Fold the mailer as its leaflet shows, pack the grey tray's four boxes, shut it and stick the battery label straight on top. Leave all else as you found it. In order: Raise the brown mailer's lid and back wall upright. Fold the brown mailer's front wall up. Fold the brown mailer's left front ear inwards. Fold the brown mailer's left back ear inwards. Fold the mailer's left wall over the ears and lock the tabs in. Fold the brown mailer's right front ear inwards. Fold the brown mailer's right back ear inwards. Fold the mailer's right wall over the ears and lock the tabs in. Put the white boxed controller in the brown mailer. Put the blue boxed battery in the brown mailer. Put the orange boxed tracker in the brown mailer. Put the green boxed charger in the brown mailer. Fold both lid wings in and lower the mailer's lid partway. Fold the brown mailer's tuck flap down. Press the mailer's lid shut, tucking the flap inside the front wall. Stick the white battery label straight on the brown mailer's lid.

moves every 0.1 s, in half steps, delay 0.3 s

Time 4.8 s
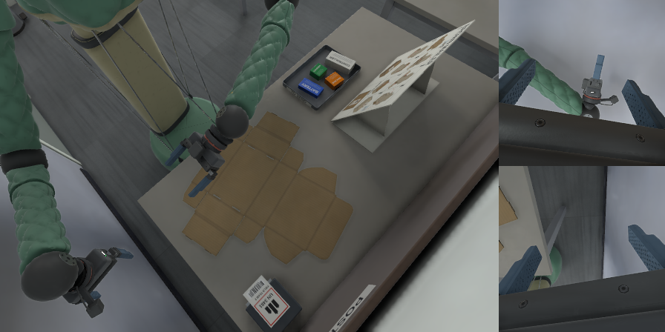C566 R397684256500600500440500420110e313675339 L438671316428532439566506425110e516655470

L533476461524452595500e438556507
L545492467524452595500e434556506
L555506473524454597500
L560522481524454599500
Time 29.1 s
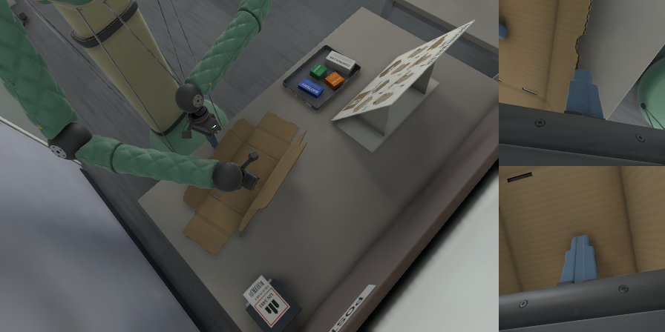C566 R484730340524591535584499445000e350672353 L453720366520592467422536551000e505656492

L530486481482508500500
L539484475482510508500e532474517
L547488477490508518500
L548492481497508526500
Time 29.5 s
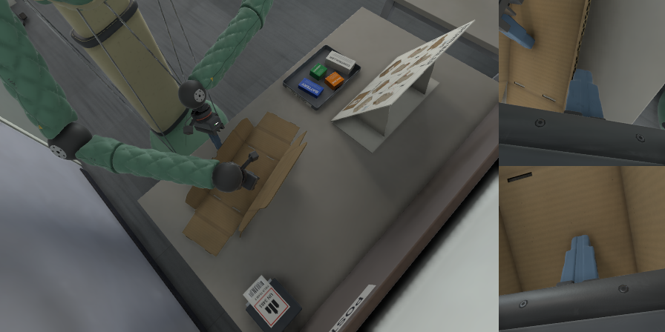C566 R484730340524591535584500445000e350672353 L458717362525585454427548548000e506655495

L550500481505504526500
L546510479509500522500
L538520479510500518500
L532528483510500514500
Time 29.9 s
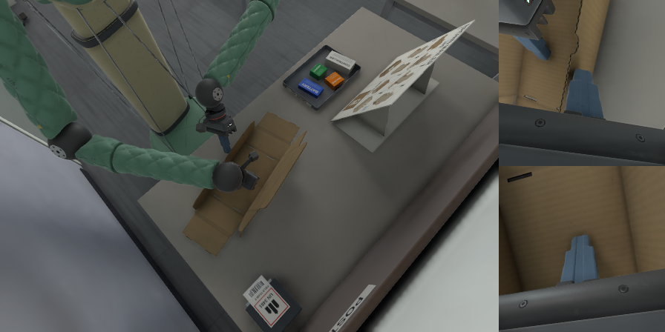C566 R484730340524591535584500445000e350672353 L466716357511583446424542550000e514649498

L522530491506500508500
L516528494
L514534496
L514542496
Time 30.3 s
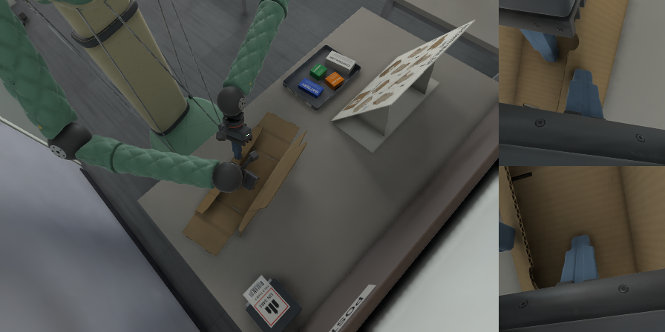C566 R484730340524591535584500445000e349672353 L475720352498588452419527553000e518644494

L512544496
L510546498
L510544498
hold
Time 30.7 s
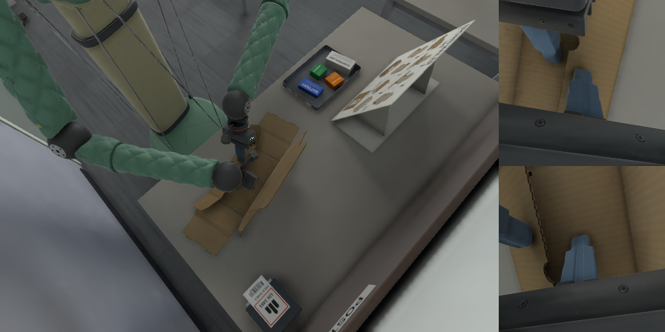C566 R484730340524591535584499445000e350671353 L476722351497588452419526553000e517644493

L506538500
hold
L500520504
L500504504
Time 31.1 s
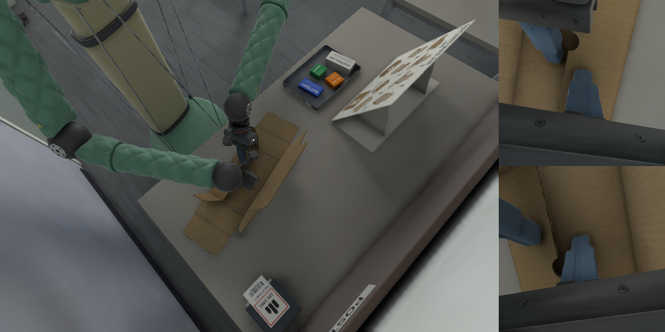C566 R484730340524591535584499445000e350672353 L478725350497588452419527553000e516645492

L498486506e508492494
L490470512e512488500
L480458518498498496500e508492508
L471458523492498490500e498504518
